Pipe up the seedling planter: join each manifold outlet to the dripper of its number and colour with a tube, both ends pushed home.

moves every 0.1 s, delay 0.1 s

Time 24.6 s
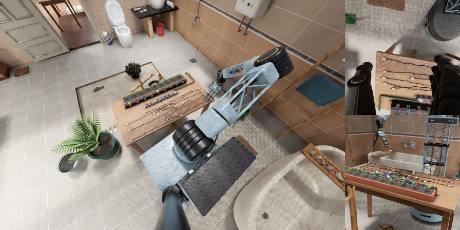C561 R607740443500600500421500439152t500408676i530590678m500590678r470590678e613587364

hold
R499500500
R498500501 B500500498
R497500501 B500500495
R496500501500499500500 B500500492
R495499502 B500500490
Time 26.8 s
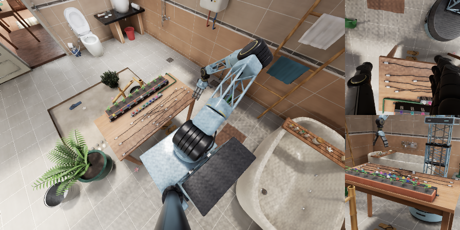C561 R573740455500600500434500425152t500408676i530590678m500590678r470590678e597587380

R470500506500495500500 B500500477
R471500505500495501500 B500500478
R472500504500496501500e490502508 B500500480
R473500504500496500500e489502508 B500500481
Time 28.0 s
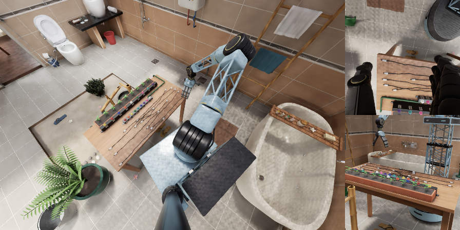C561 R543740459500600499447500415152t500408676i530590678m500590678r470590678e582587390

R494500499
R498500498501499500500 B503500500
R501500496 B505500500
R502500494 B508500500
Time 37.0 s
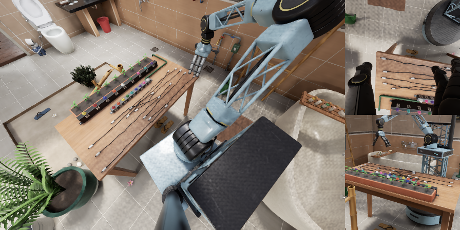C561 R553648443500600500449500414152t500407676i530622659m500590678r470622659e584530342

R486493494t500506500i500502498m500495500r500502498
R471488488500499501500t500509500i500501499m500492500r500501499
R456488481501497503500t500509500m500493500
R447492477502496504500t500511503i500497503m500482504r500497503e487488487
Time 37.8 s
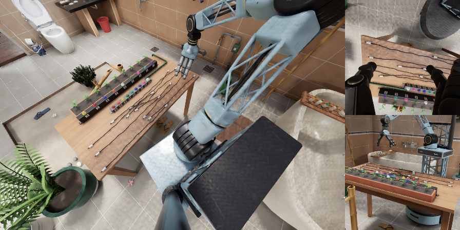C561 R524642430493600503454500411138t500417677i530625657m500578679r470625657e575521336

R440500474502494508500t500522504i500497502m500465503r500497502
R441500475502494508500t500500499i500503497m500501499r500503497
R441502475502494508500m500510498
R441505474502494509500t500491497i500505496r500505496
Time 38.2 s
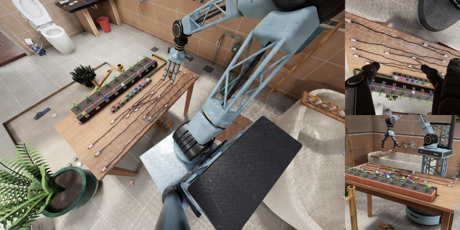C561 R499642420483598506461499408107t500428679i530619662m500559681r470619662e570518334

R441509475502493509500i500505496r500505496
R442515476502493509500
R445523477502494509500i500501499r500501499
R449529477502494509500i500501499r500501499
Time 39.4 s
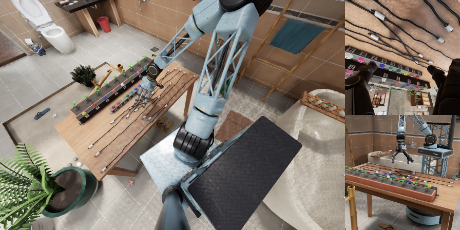C561 R444675396455589507482499402136t500419676i530623659m500578678r470622659e549528364

R486528494501498503500
R485527493
R486524493501499501500
R492514497
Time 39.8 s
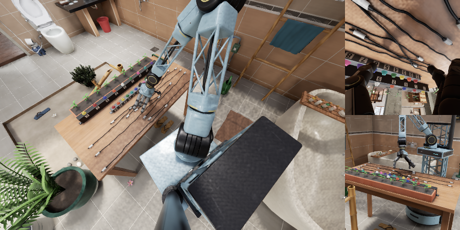C561 R438686393451587507485500401136t500419676i530622659m500578678r470622659e533530370

hold
R501500500
hold
hold
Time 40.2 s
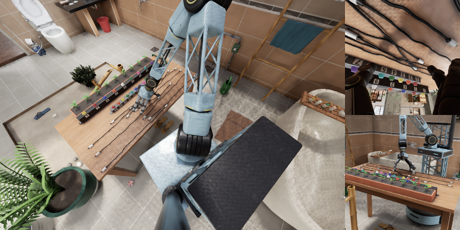C561 R436690393451587507486500401136t500419676i530622659m500578678r470622659e525530371

R503492505504496496500t500502500i500502498m500499500r500502498
R506484510509492492500t500506500m500496500
R507481514513487488500t500509501m500492500
R509483517514483484500t500511500i500503497m500490500r500503497
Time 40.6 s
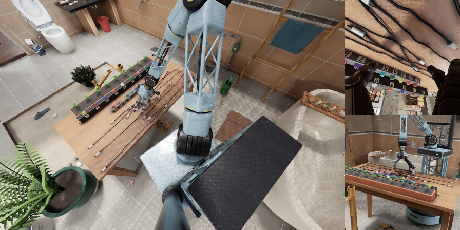C561 R437687395455589510491506401133t500421676i530622660m500577678r470622660e524526367

R512487522513481481500t500509500m500489500
R514491524511481479500m500489500
R514496526508480478500t500505500m500489500
R514500527506480478500t500505500m500489500
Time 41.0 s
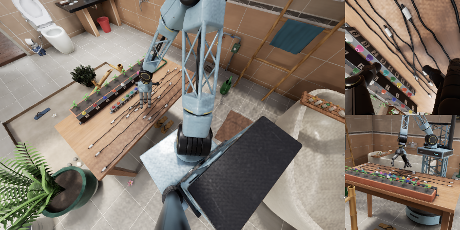C561 R442682403474595517521523405110t500432676i530621660m500565678r470621660e520522361

R514506527503480478500t500507500m500488500
R513512526500480477500t500508500m500488500
R512519525496480477500t500509500m500488495
R512525523494482478500t500509500m500489489
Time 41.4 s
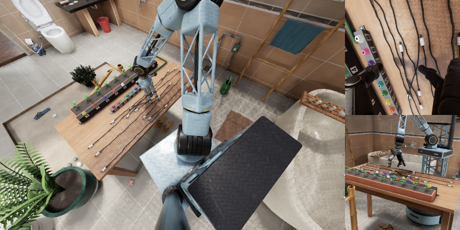C561 R448684414499598518554515418090t500438676i530621660m500551678r470621661e518529370

R510525518494486483500t500509500m500489485
R506521512495491489500t500509500m500496493
R503512506497496494500t500509496m500496493
Rt500510491m500498495
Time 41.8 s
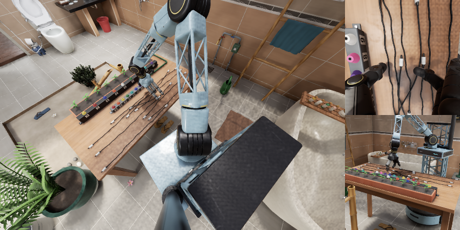C561 R453693421520597511572493431067t500447676i530621661m500537665r470621661e513542382

Rt500511486
Rt500510486m500500499
Rt500512496i500502498m500489496r500502498
Rt500496505i500504496m500500499r500504496
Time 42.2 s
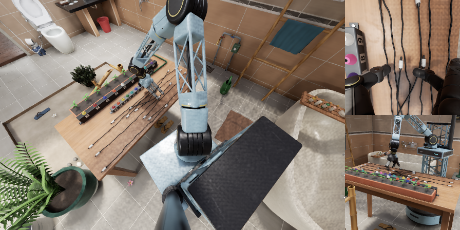C561 R453694422522597510572491432051t500461664i530621661m500535660r470621661e511543383

Rt500497501m500501500
R500501500t500499494m500503501
R500504500t500506493m500497501
R500507501t500509495m500492500
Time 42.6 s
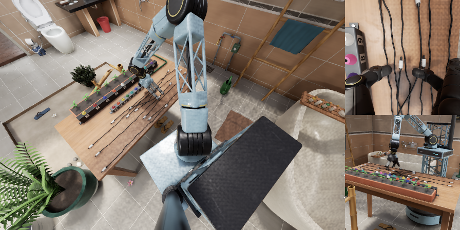C561 R453694422522597510572491431048t500462663i530620661m500533660r470620661e511543383

R501509501t500510498m500490500
R501510501t500508499m500495500
R501513500501501500500m500496500
R500515501
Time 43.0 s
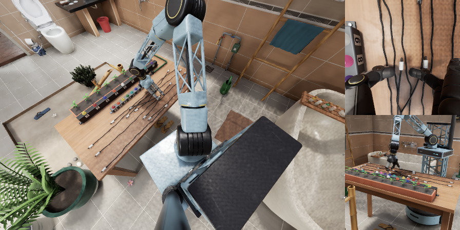C561 R453698422522597510572491431029t500472657i530620661m500524660r470620661e510545385

R500516501t500502500
R499513501t500500499i500504497m500495498r500504497
R497507502t500498500i500505496m500500501r500505496
R495502504t500501500
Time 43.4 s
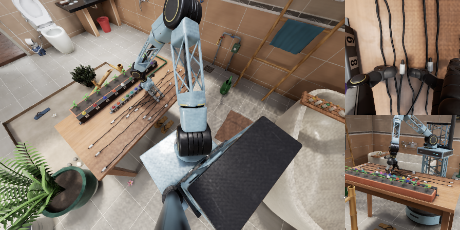C561 R453704423522597511572491431025t500474658i530620661m500522660r470620661e508549387

Rm500502501
hold
R502500499
R503502498
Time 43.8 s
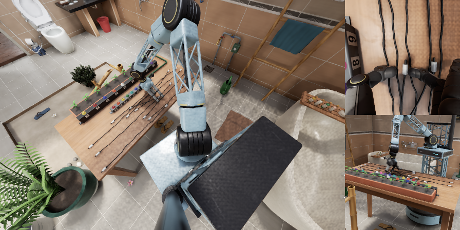C561 R452704424522597511572491431025t500475658i530623658m500522660r470623658e507550388

R502504498
R501505499
hold
Rt500500501
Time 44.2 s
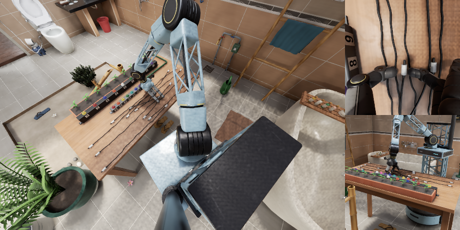C561 R453705423522597511572492431024t500475657i530623658m500523660r470623658e507550388

hold
Rt500500502
Rt500501502m500497500
R500503499t500504501m500495500
R501504499t500499501m500495500
R501504499m500495500
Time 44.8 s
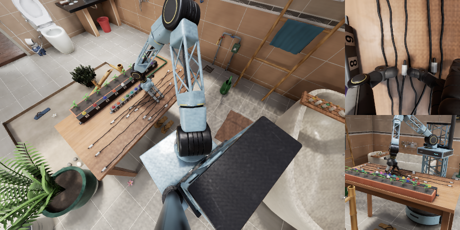C561 R452706424521597511572492431019t500477657i530623658m500520660r470623658e507550388

Rt500499501m500499500
Rt500502500i500499500m500496498r500499500
Ri500499501m500496498r500499501
Ri500499501r500499501
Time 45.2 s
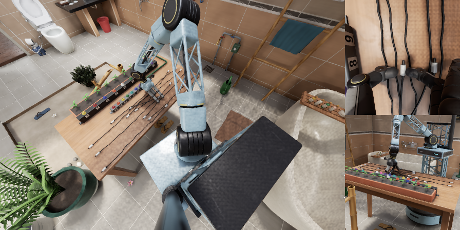C561 R453706424521597511572492431016t500477656i530621660m500516659r470621660e507550388

R501502499t500503501i500501499m500497499r500501499
R501499499t500503501i500500499m500497499r500500499
R501495499t500504500i500499501m500496498r500499501
R501491499t500500502i500504496m500501502r500504496
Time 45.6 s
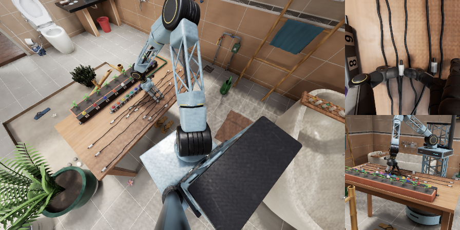C561 R453705423522597511572492431009t500480656i530620661m500512658r470620661e507550388

R500486500t500503502m500498503
R500482500t500504502
R500479500t500505501m500496501
R500480500t500506500m500496500
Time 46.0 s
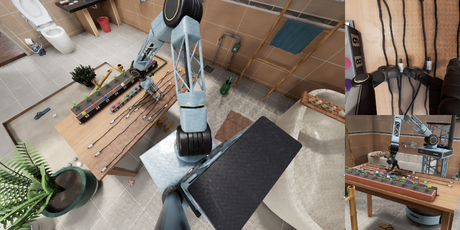C561 R453699423522597511572492431005t500483658i530620661m500510660r470620661e509547386

R500486499t500505500
R500493500t500505500
Rt500505500
Rt500507495i500503498m500487492r500503498
